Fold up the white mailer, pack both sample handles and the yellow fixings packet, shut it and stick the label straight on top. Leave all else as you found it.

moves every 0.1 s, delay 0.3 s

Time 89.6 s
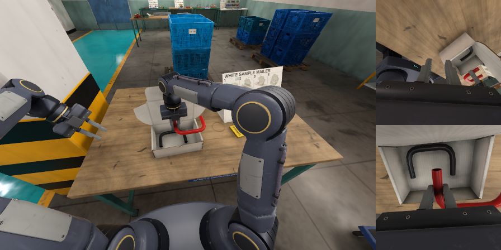C547 R481618353500600500598500522019e537544297 L413603331549587510546464581027e419539256

R499561501
R503549500
R503531500
R502514500
hold
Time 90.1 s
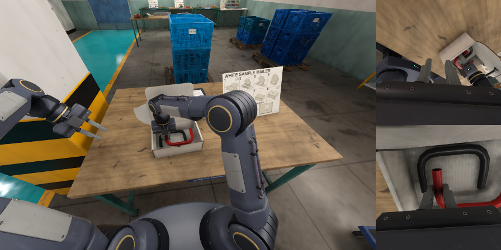C547 R471643353500600500598500522019e525551304 L413603331549587510546464581027e419539256

hold
hold
hold
R502499499
R503499499
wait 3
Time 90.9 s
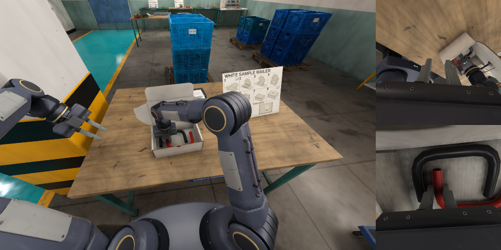C547 R472649353500600500598500521019e523553307 L413603331549587510546464581027e419539256

R501500499500500500510
R501500499500500500509
hold
hold
hold
hold
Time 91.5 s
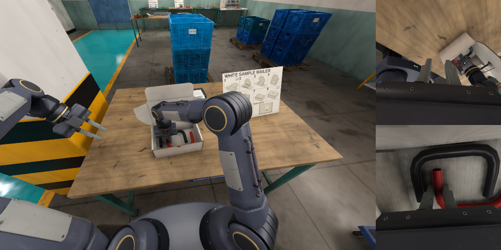C547 R472649353500600500598500521019e523553307 L413603331549587510546464581027e419539256

R501495499
R501475500
R501452500
R501439499
R503440499500500500540
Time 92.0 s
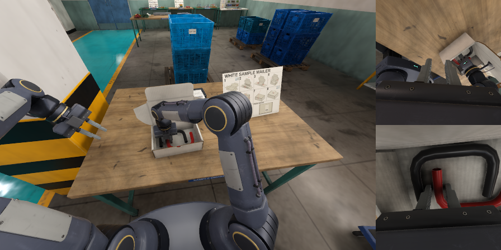C547 R472648353500600500598500521028e523553307 L413603331549587510546464581027e419539256

R515447502500499500540
R530460505500499500540
R546479509500499500540
R555497511499499500540
R560505512500498500540
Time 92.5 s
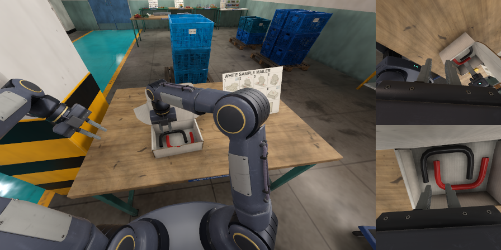C547 R474622353500600500598500522029e530547300 L413603331549587510546464581027e419539256

R561505512500498500538
R560505511
R561506512500499499500
R561506512500498499500
R561505512500498500500
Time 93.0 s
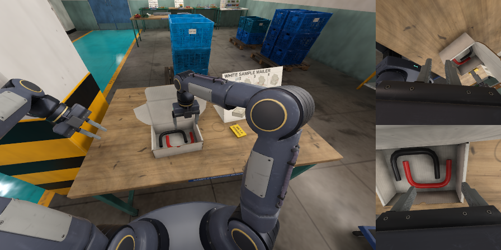C547 R500618359499600500597500525101e546543297 L413603331549587510546464581027e419539256

R560505511
R561505511500499500500
R559505511500498500500
R560505512
R561506512500499499500
